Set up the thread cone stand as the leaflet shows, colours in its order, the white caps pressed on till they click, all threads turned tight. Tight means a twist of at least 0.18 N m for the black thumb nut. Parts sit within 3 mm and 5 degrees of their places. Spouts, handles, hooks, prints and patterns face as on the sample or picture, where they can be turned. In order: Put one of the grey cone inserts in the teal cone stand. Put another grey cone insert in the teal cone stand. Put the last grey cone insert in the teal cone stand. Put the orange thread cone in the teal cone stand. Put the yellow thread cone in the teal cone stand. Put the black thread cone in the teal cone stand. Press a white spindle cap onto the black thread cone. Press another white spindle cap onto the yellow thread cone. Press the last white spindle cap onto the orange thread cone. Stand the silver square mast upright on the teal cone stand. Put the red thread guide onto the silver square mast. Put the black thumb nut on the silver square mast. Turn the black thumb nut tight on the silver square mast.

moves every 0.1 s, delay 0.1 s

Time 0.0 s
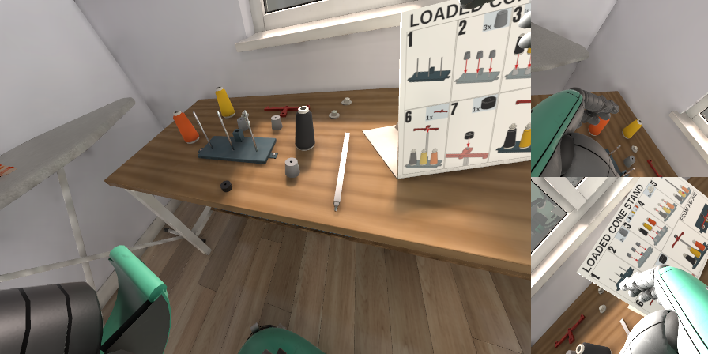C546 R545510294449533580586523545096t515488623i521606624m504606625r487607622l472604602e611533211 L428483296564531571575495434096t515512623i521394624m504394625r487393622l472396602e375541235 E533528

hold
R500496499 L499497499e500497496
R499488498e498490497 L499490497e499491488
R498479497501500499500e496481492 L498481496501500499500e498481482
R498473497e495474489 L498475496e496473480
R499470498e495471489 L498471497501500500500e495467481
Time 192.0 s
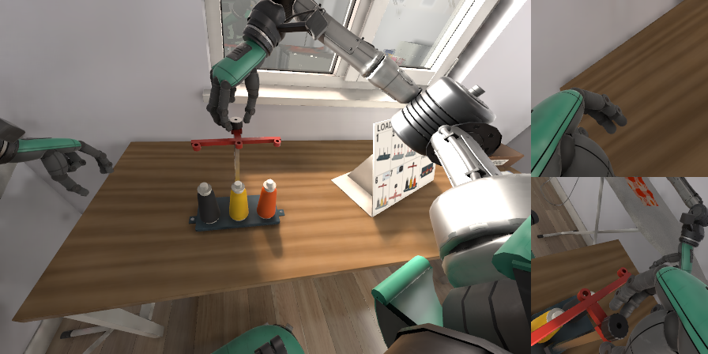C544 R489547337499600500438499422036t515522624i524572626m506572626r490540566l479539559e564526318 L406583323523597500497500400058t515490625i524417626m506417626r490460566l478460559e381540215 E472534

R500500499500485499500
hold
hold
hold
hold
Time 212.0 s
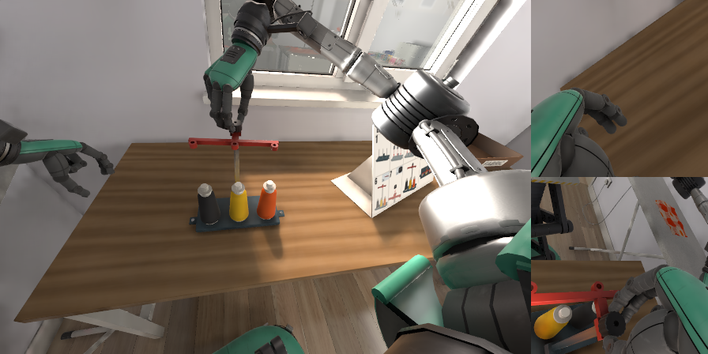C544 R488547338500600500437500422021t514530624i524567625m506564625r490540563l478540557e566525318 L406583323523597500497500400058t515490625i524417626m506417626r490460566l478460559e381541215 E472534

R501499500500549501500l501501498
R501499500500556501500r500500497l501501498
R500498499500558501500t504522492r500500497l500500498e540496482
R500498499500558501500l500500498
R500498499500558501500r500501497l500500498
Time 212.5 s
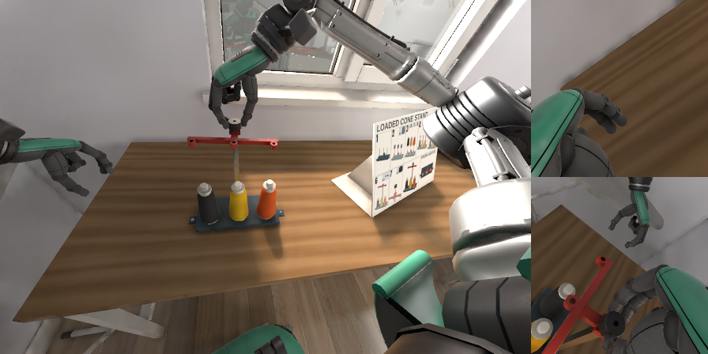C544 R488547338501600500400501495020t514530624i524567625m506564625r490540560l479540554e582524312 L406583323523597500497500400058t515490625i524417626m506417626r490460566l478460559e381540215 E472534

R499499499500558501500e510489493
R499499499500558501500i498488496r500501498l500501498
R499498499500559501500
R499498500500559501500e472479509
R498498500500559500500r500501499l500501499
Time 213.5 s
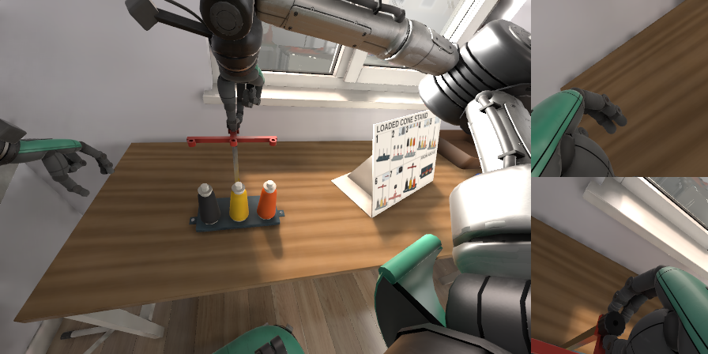C544 R487547338500600501503500600020t515530624i524567625m506564625r490543556l478542551e571510314 L406583323523597500497500400058t515490625i524417626m506417626r490460566l478460559e381541215 E472534

hold
hold
R500499499500498500500t502511497i499494498m500494498
R501499499500495500500t500500501i500499500m500499500
R501499500500486500500t500499500i500501500m500501500
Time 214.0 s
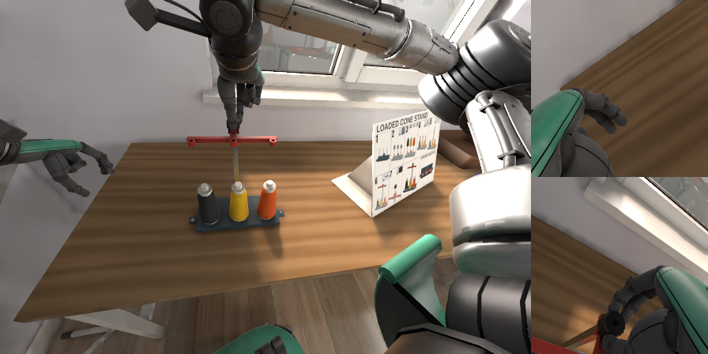C544 R487547338500600500500500600022t515529624i524567625m506564625r489543556l478542551e572511313 L406583323523597500497500400058t515490625i524417626m506417626r490460566l478460559e381540215 E472534

R500499500500475500500t500499500i500502500m500502500
R500500500500460500500t500499499i500502500m500503500
R501500499500448499500t500498500i500503500m500503500
R501500500500443500500t500494500i500504500m500507500r500498504l501498503e531520489
R501500500500442500500i499502500m500505500l500499503
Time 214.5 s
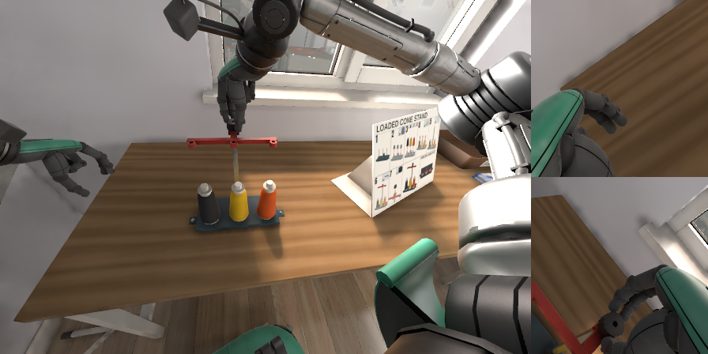C544 R487547338501600500434501575030t515525624i524571625m506569625r489543556l478542551e585519310 L406583323523597500497500400058t515490625i524417626m506417626r490460566l478460559e381541215 E472534

R501500500500442500500r500498507l500499503
R501500500500441500500r500500504l501497503
R500500500500441501500r500500504l501498504e486506509
R500500500499442501500
R500500499500442500500r500500502
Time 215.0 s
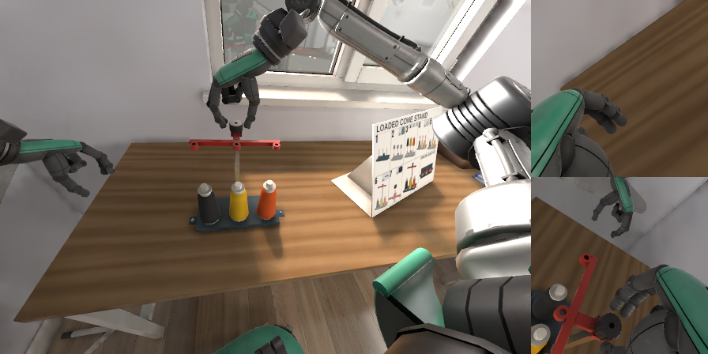C544 R488547338500600500402500482036t515522624i523572625m506572625r490541564l478539557e583524312 L406583323523597500497500400058t515490625i524417626m506417626r490460566l478460559e381541215 E472534

R500500498500441499500r500500502l501500502
R500500499500441499500e450500516
R499500499500445499500r500499501
R499500499500464500500
hold
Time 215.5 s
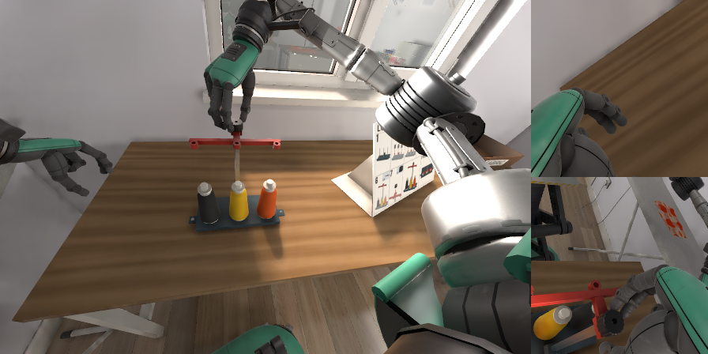C544 R488546337499600499454499411036t515522624i523572625m506572625r490540566l479539559e561524319 L406583323523597500497500400058t515490625i524417626m506417626r490460566l478460559e382540215 E472534

hold
hold
hold
hold
hold
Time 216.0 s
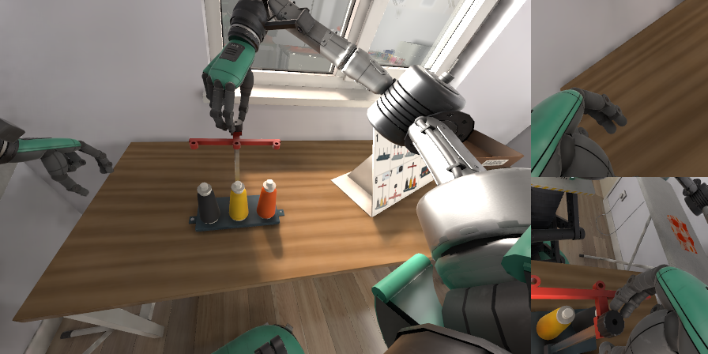C544 R488547337500600500456499410036t515522624i523572625m506572625r490540566l479539559e560524319 L406583323523597500497500400058t515490625i524417626m506417626r490460566l478460559e381540215 E472534

hold
hold
R501500499
R501500498
R501500498
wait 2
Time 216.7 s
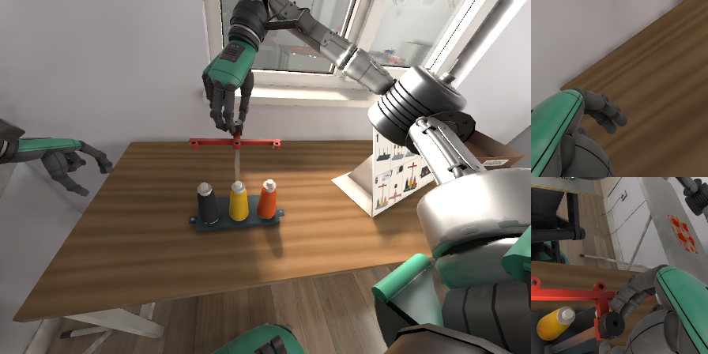C544 R488547337500600500456500410036t515522624i523572625m506572625r490540566l479539559e561524319 L406583323523597500497500400058t515490625i524417626m506417626r490460566l478460559e381540215 E472534

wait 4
R501499499
hold
hold
R500500500
Rt500503500i500498500m500497500
Rt500508500i500492500m500491500
R500500500500501500500t500503500i500496500m500497500
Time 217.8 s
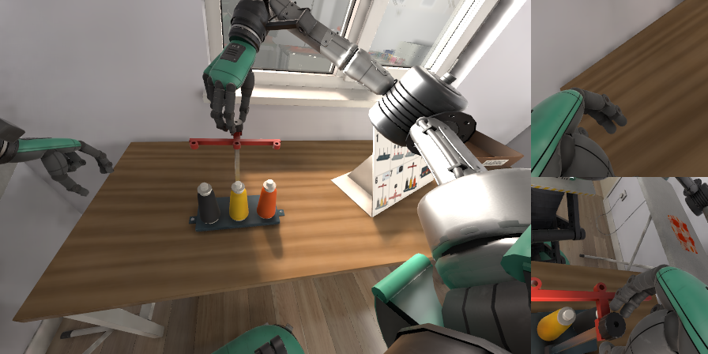C544 R488547337500600500456500410033t515523624i523571625m506571625r490540566l479539559e561524319 L406583323523597500497500400058t515490625i524417626m506417626r490460566l478460559e381540215 E472534

R500499500500502500500t500507499i500497500m500497499r500500499l500501500
R501499500500503500500t501515496i499494498m500494497r500500497l500501498
R501499499500504500500t501514496l501500497
R500500499500507500500t501509497m500495498r500500497l501500497
R500499500500514500500t501511497i499493498m499495498r500500497l501500498e513498497
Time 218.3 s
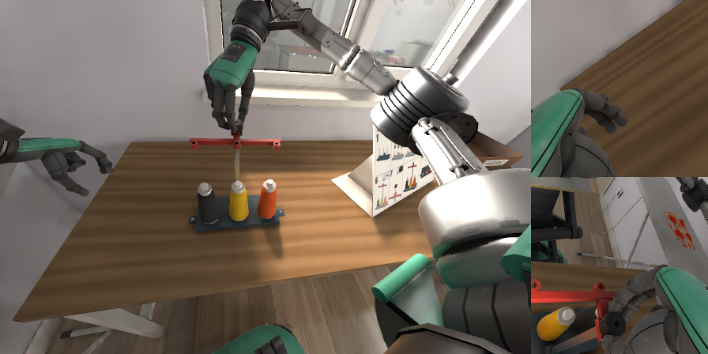C544 R488547336500600500451500413022t515529624i524567625m507566624r490540563l479539557e563524319 L406583323523597500497500400058t515490625i524417626m506417626r490460566l478460559e381540215 E472534

R500499500500523500500t502514496i499492498m499494498l500500498
R500499500500537500500r500500497l500500498
R501499500500549501500t503516496i499492498m500493498l500500498e543501487
R501499500500556501500t503518495i499490498m500492498r500501497l500501498
R501499500500558501500t503520494i499489497m500491497l500501498
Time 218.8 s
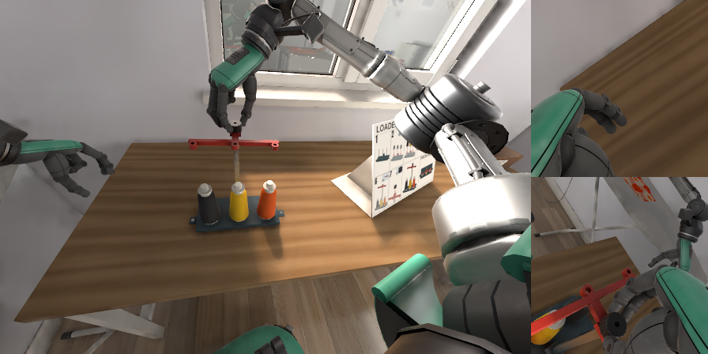C544 R488547337501600500415500447021t514529624i524566625m506565624r490540560l479539554e575525316 L406583323523597500497500400058t515490625i524417626m506417626r490460566l478460559e381541215 E472534

R500498499500558501500t504521493r500501498e533493482
R499499499500558501500t504523492i498487496m500489496r500501498l500501499
R499499499500558501500l500501499
R499499500500558501500e497485498
R499499500500559500500r500502499l500501499
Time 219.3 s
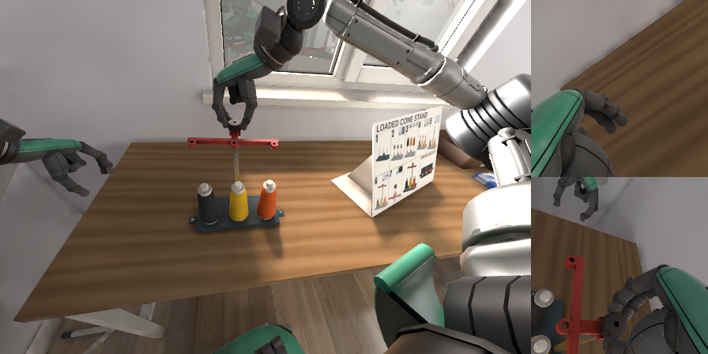C544 R488547337500600499415500553020t514530624i524565625m506564625r490542556l478541551e588520308 L406583323523597500497500400058t515490625i524417626m506417626r490460566l478460559e381541215 E472534

R499499500500559500500
R499498500500559500500
R500498500501555499500e456476511
R500498501501536499500
hold
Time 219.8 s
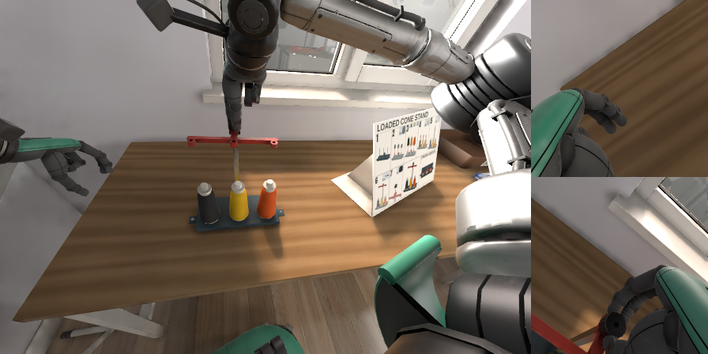C544 R488547337499600500498500600020t514529624i524565625m506564625r490543556l478542550e573510313 L406583323523597500497500400058t515490625i524417626m506417626r490460566l478460559e381540215 E472534

R501499500500503499500
hold
hold
hold
Rt505523492
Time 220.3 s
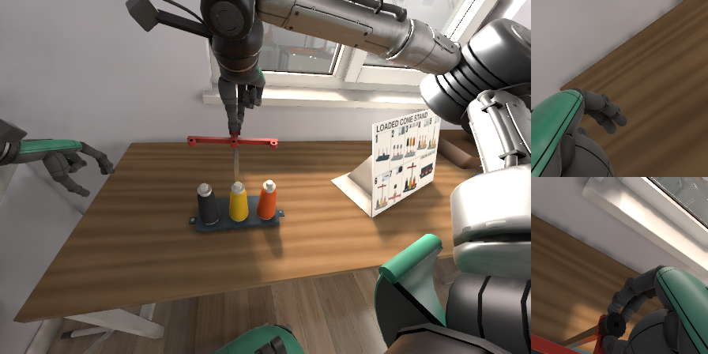C544 R488547337500600500503500600020t515529624i524565625m506564625r490543556l478542550e572510313 L406583323523597500497500400058t515490625i524417626m506417626r490460566l478460559e381540215 E472534

hold
R500498499
hold
hold
hold
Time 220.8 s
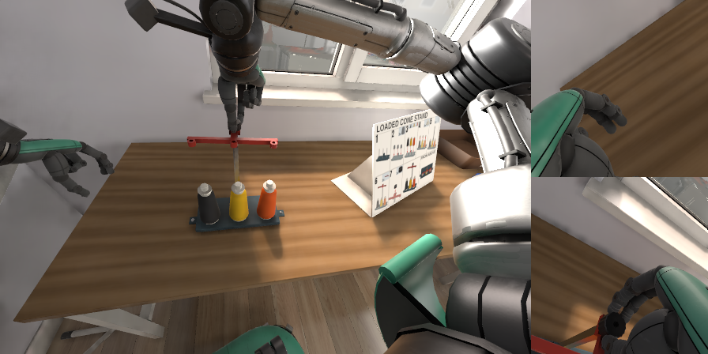C544 R488547337500600500503500600020t516529624i524565625m506564625r490543556l478542550e572510313 L406583323523597500497500400058t515490625i524417626m506417626r490460566l478460559e381540215 E472534

R500499500500498500500t502512497i499494498m500495498
R500499500500495500500t499500500i500499500m500499500
R500498499500486500500t500499500i500501500m500501500
R500499499500474500500t500499500i500502500m500502500
R501500500500460500500t500499500i500502500m500502500
R501500500500449500500t500498500i500503500m500503500e535519489
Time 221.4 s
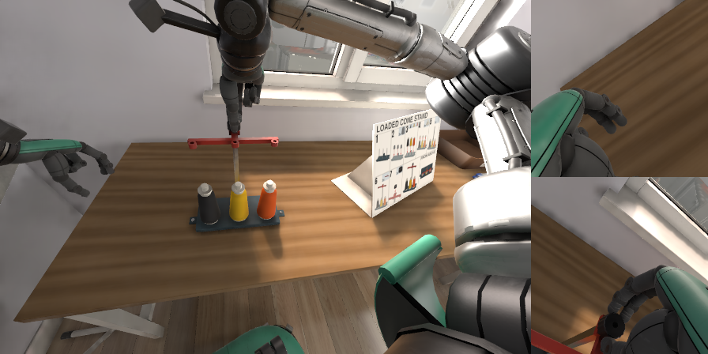C544 R487547337500600500477500597025t516527624i525568625m506566625r490543556l478542550e579514312 L406583323523597500497500400058t515490625i524417626m506417626r490460566l478460559e381540215 E472534

R501500500500443500500t499494500i500505500m500505500r500498504l501499503
R501500500500442500500t499495500i499504500m500505500l500499503
R501499500500442500500i499502500r500498507l501498506e511513497
R501500500500441500500t500499500r500500504l500499503
R500500499500441501500r500500504
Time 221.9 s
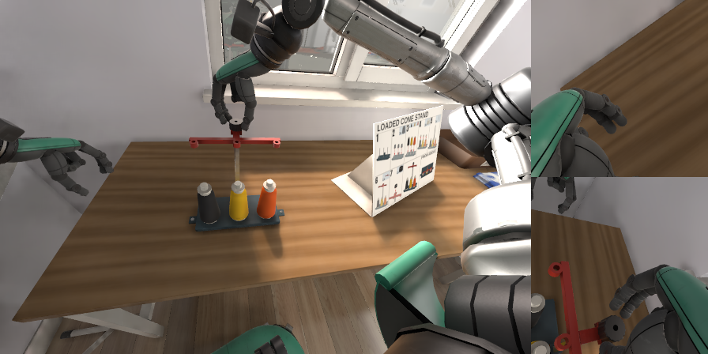C544 R488547337501600500406501533036t515521624i524572625m506572625r490541561l478540555e588522309 L406583323523597500497500400058t515490625i524417626m506417626r490460566l478460559e381540215 E472534

R500501499500441501500l500500502
R500500500500442500500r500500502e466505517
R500500499500442499500r500500502
R500500499500441499500l500500502e452498515
R499500499500445500500r500499501
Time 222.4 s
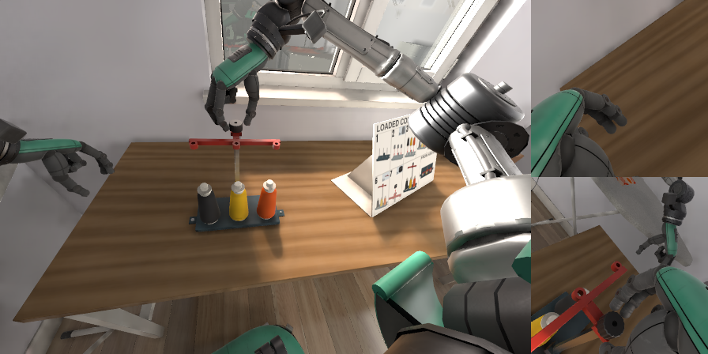C544 R488547337500600500423500436036t515521624i524572625m506572625r490541565l478540558e570524317 L406583323523597499497500400058t515490625i524417626m506417626r490460566l478460559e381540215 E472534

R500500499500464500500
R500501499500485499500l501499501
hold
hold
hold
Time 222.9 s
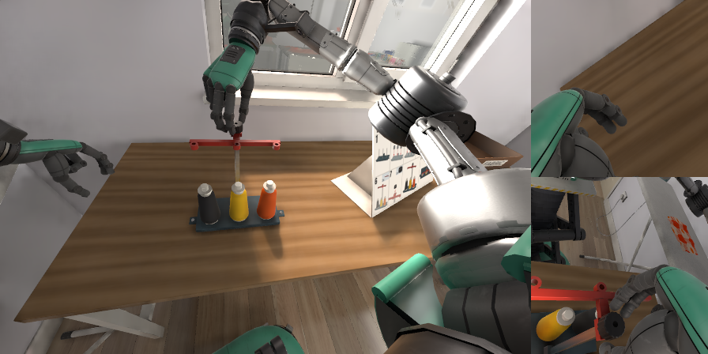C544 R488547337499600499457499410036t515521624i524572625m506572625r490540566l479539560e561524319 L406583323523597500497500400058t515490625i524417626m506417626r490460566l478460559e381541215 E472534

R500499499
Rt500506500i500495500m500495500
R501499500500501500500t500512500i500489500m500489500
R501500500500502500500t500504499i500498500m500499500
R500500500500503500500t501511497i499495498m500496498r500500498l500501498
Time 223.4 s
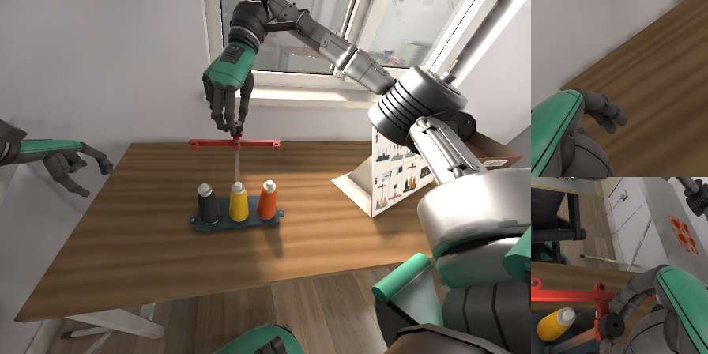C544 R488547337500600500456500410024t515527625i524566626m506565625r490540566l479539560e561524319 L406583323523597500497500400058t515490625i524417626m506417626r490460566l478460559e381541215 E472534

R500500500500504500500t502519494i499492497m499493497r500500497l500500497
R500499500500505500500t502523492i499488496m499489496l501500497
R500499499500510500500t502521493r500500497l501500497
R500499499500517500500i498488497r500500497
R500499500500530500500l500500498e527499494
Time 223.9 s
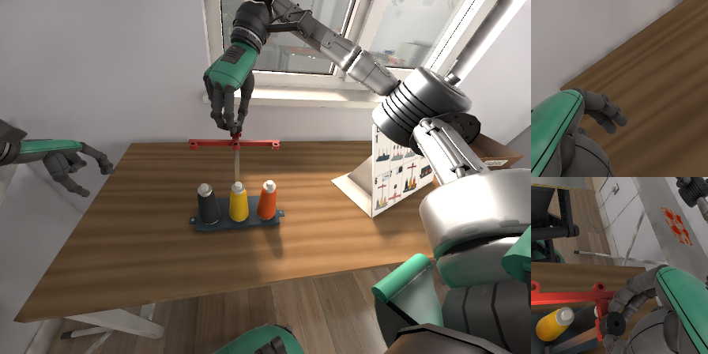C544 R488547337500600500445500416020t514530623i524566625m506565624r490540562l479539556e565525318 L406583323523597500497500400058t515490625i524417626m506417626r490460566l478460559e381541215 E472534

R501499500500544500500t504521493r500500497l500500498
R501499500500554501500
R501498500500558501500r500501497l500501498e544496481
R500499500500558501500
R500499499500558501500
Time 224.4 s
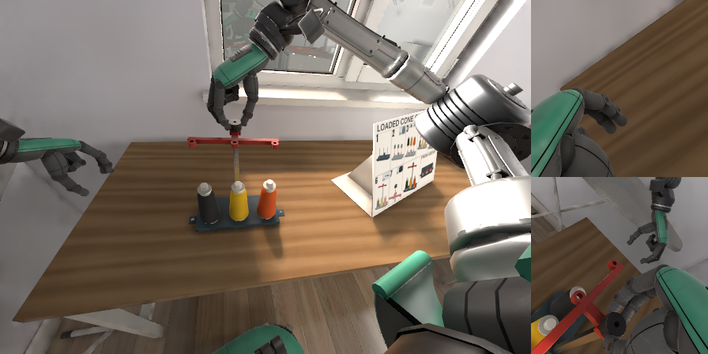C544 R488547337501600499401501485021t514530624i524566625m506565624r491540558l479540553e585523311 L406583323523597500497500400058t515490625i524417626m506417626r490460566l478460559e381540215 E472534

R499499499500558501500r499501499l500501499
R499499499500558501500e504486494
R499499500501558500500
R499498500501559500500t506521493r500501499l500501499
R499498500500559500500
